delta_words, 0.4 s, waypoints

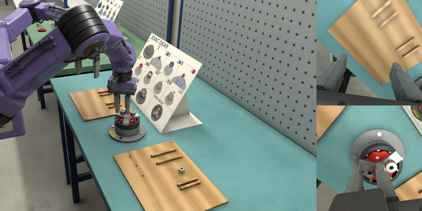R -101 547 951, 0 100 1, 99 0 -10, 26. L -269 499 1159, 0 100 0, 92 0 -39, 76. Base. Camera 1490, 3 48 88, 100 -6 0

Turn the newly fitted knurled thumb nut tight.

R right 1 ccw 65 close 2 L right 0 B500500500
